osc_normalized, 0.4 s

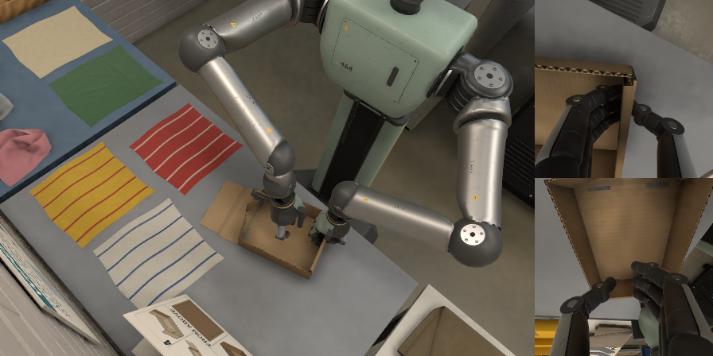R 444 44 117, -10 20 -97, -97 -23 5, 22, tips 0 -20 145, 23 19 147, 0 19 147, -23 19 147. L 363 132 22, 1 -1 -100, -23 97 -2, 3, tips 0 12 142, 23 -9 144, 0 -9 145, -23 -10 145. Base. Camera 917 223 1202, -44 -25 -86, -61 78 8

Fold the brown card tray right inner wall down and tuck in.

[0.146, 0.333, -0.007, 0.157, 0.141, 0.030, 0.66, 0.000, 0.000, 0.000, 0.000, 0.000, 0.000, 0.000, 0.000, 0.000, 0.000, 0.000, 0.000, 0.000, 0.000, 0.000, 0.000, 0.000, 0.000, 1.00, 0.000, 0.000, 0.000, 0.000, 0.000, 0.000, 0.000, 0.000, 0.000, 0.000, 0.000, 0.000, 0.000, 0.000, 0.000]
